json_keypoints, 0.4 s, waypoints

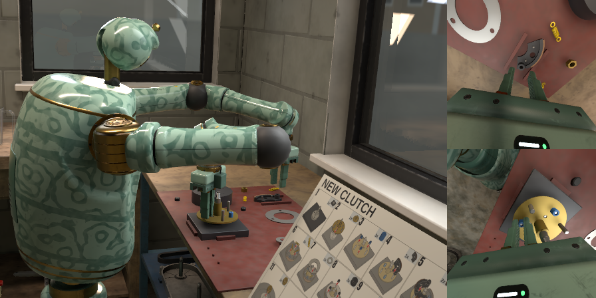R 340 -72 59, 0 0 -100, 70 71 0, 10. L 628 125 68, 0 0 -100, -35 94 0, 29. Base. Camera -57 -1375 571, 31 92 -24, 95 -30 5
{"right": {"points": [339.4, -72.0, 178.5, 329.1, -82.7, 58.5, 350.4, -61.0, 58.5]}, "left": {"points": [627.5, 124.7, 187.8, 618.8, 147.8, 67.8, 636.2, 101.7, 67.8]}, "base": [0.0, 0.0, 0.000]}

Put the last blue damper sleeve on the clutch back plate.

{"right": {"points": [339.0, -72.2, 178.0, 323.6, -88.2, 58.0, 355.4, -55.9, 58.1]}, "left": {"points": [627.5, 124.9, 187.8, 618.9, 148.0, 67.8, 636.2, 101.9, 67.8]}, "base": [0.2, 0.2, 0.000]}
